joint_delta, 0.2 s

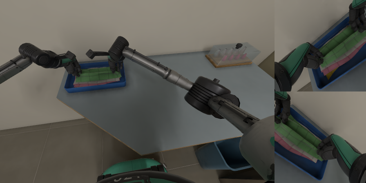R joints 63 12 -60 80 29 -73 48, 601 42 55, -1 8 -100, 99 15 1, 0, tips 17 43 123, 22 56 125, 5 48 126, -13 47 122, -28 49 110. L joints 62 53 -61 95 55 -57 34, 597 227 55, -1 -9 -100, -99 13 0, 0, tips 15 -43 122, 22 -56 126, 4 -56 125, -12 -49 122, -28 -51 109. Torso joints 247. Base. Head -9 46. Camera 131 -12 472, 60 -10 -80, -15 -99 2

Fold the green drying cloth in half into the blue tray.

R489505496511493501507500t501521490i499488496m500492495r500500500l500500500 L489509499511494508507500t502481491i498515494m500506497r500500500l500500500 B500500500 E499500
